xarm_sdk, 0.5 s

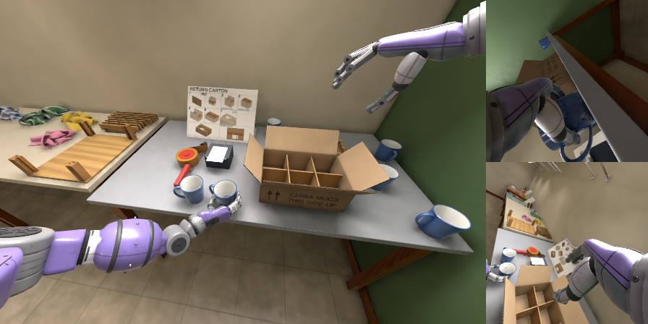R 536 -182 1223, 22 26 -94, 61 72 34, 73, tips 18 11 125, 22 94 127, 4 103 125, -12 103 122. L 532 127 826, 100 -1 -10, 1 100 -1, 73, tips 14 -5 124, 21 -91 126, 4 -93 125, -12 -95 122. Base. Head 7 41. Camera 163 11 1340, 75 10 -66, 13 -99 0
right.set_servo_cartesian([536.0, -181.7, 1223.0, 160.0, -0.3, 139.9])
right.set_gripper_position(645)
right.move_thumb(18.4, 10.8, 125.2)
right.move_index(21.5, 94.4, 126.5)
right.move_middle(4.2, 102.7, 125.1)
right.move_ring(-12.3, 103.0, 121.8)
left.set_servo_cartesian([532.1, 127.1, 825.9, -173.9, 84.4, -174.6])
left.set_gripper_position(644)
left.move_thumb(14.3, -4.6, 124.3)
left.move_index(21.2, -91.5, 125.5)
left.move_middle(4.3, -93.3, 125.3)
left.move_ring(-11.9, -94.5, 121.7)
base.move(0.0, 0.0, 0.0)
head.move(7.5, 41.2)

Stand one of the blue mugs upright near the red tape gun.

right.set_gripper_position(649)
right.move_thumb(18.4, 10.9, 125.2)
right.move_index(21.6, 94.3, 126.6)
right.move_middle(4.3, 102.1, 124.8)
right.move_ring(-12.2, 102.8, 121.7)
left.set_servo_cartesian([532.2, 127.4, 825.8, -173.4, 84.4, -174.1])
left.set_gripper_position(727)
left.move_thumb(14.3, 1.7, 124.2)
left.move_index(21.4, -97.4, 125.4)
left.move_middle(4.4, -98.9, 125.3)
left.move_ring(-11.9, -100.4, 121.7)
base.move(0.0, 0.1, 0.0)
